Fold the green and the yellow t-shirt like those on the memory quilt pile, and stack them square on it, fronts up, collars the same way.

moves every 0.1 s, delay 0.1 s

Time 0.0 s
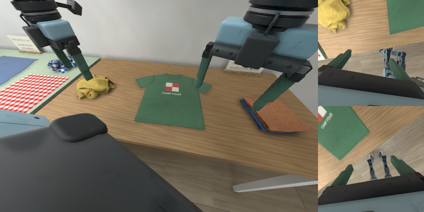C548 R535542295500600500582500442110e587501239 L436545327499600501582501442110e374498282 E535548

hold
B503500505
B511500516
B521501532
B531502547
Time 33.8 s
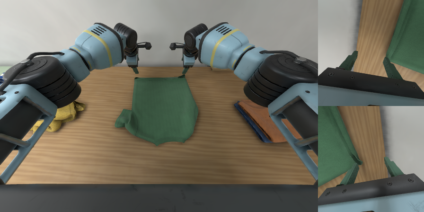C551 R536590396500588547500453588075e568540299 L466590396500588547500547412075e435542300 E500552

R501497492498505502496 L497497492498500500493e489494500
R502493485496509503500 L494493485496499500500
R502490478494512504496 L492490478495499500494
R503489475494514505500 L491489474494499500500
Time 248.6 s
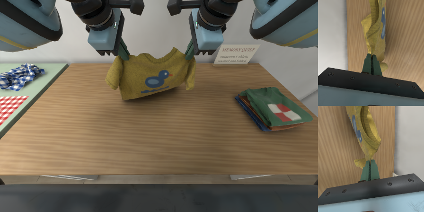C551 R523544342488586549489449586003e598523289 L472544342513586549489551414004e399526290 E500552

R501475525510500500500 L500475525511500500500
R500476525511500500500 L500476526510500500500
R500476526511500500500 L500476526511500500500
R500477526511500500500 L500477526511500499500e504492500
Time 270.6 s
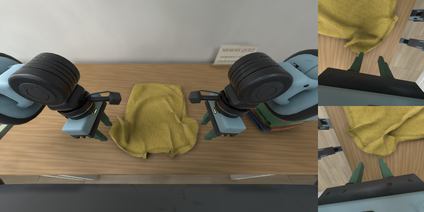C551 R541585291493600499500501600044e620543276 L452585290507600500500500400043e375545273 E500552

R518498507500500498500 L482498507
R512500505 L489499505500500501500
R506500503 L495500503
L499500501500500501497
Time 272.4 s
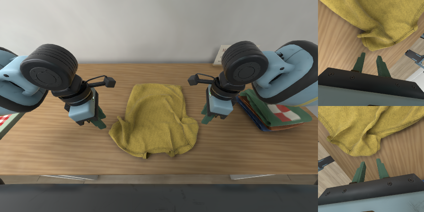C551 R541587305496600498527503596032e615544281 L448587300505600499539497408034e375545274 E500552

R494506511500511500500 L502506507499485500500
R495507510500511499496 L502506506499485500500
R495507509499511499500 L502507506499484501500
R496507507499510500500 L501508505499484501496
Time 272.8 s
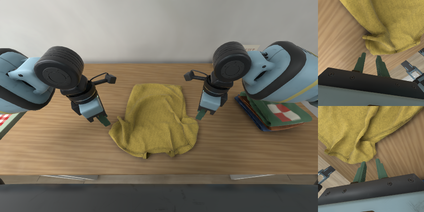C551 R538590309497600498543504590028e611545284 L449589303505600498560496420031e377547275 E500552

R497508506499510500500 L501508504499484500500e501500501
R497509505499511500496 L501508503499484500500
R497509504500511499500e497502502 L501509502499484500500
R498509503500510499500e499500501 L501510502499485500497
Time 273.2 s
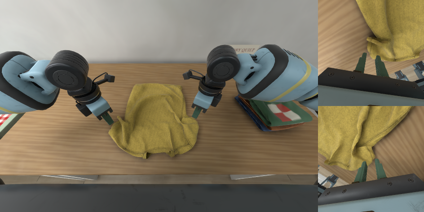C551 R537593312496600496557505582024e610546285 L450593304504600497578495437027e377547275 E500552

R499511501500508500500 L500512501500489500500
R500514500499506500500 L500514500500493500500
R500519500 L500518500500496500500
R500522500 L500521500
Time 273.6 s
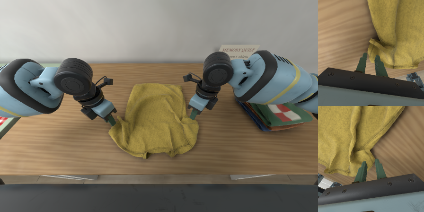C551 R536598312497600496566505575024e609549285 L450598305505600498586495450024e377551275 E500552

R500518500 L500517500
R500511500 L500511500
R500505500 L500506500
L500502500
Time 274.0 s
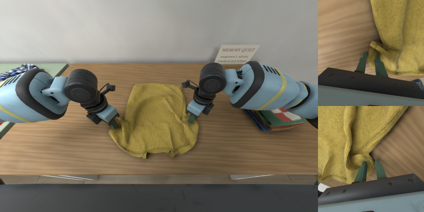C551 R536605312497600496566505575024e609552284 L450605305505600498587495450024e377553274 E500552

R501500500500500500497
R501500500500500500509
R500500500
hold
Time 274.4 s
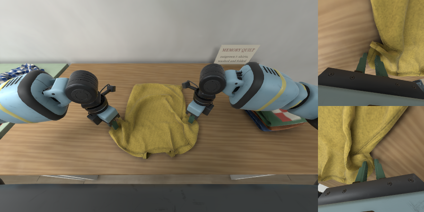C551 R536605312497600496566505575023e609552284 L450605305505600498586495450024e377553274 E500552

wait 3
R500501500 L500501500
R500502500501500500500 L500502500
R500503500 L500503500
R500503499 L500503500
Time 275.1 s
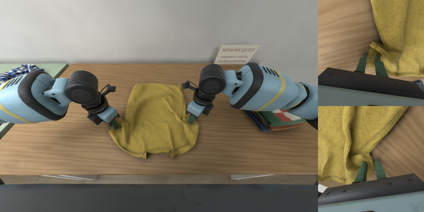C551 R536606312497600496566505575023e610552284 L450606305505600498586495450024e377553274 E500552

R500503500 L500503500
R500503500
R500504500 L500502500
hold
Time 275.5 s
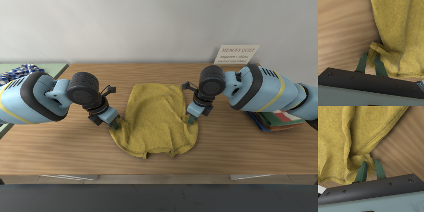C551 R536606312497600497566505575023e610553284 L450607305505600498586495450024e377554274 E500552

R500503500 L500502500
R500503499500500500494 L501502500499500500494
R499502499 L502502499
R499503498500500500490 L502502499500500501495
R498503498500500499490 L502503499
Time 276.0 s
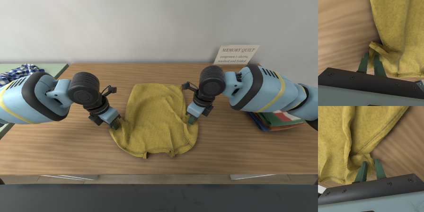C551 R536606312496600497566505575023e610553284 L450607305505600497586494450017e378554275 E500552

R498503498500500499490 L501502499500500500496
R499503499500500500497 L502502499
R499503498500500500494 L502503499500500500495
R498503498500500500495 L503502498500500500495
